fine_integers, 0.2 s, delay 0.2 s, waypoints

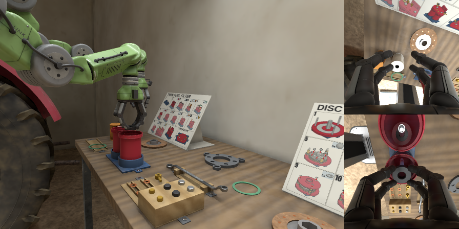R 414 -26 959, -1 0 -100, 100 -1 -1, 25, tips 19 -20 146, 18 21 146, -18 20 146, -18 -19 146. L 592 287 1000, 0 0 -100, 26 -97 0, 39, tips 19 27 147, 18 -27 146, -18 -27 147, -18 27 147. Base. Camera 126 -743 1109, 55 83 -14, 84 -55 2
41376,-2574,95918,-22256,-22134,108,2469,1898,-1957,14609,1842,2112,14590,-1842,1996,14600,-1842,-1927,14578,59232,28723,99973,31139,4107,-19,3859,1853,2748,14679,1842,-2712,14631,-1842,-2696,14690,-1842,2725,14679,0,0,0

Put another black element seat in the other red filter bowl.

41443,-2556,95461,-21989,-21873,-586,1001,1856,-826,14194,1842,519,14034,-1842,335,14073,-1842,-392,14059,59269,28673,100023,31136,4095,-134,3902,1852,2747,14683,1842,-2742,14638,-1842,-2727,14697,-1842,2714,14713,17,47,-2
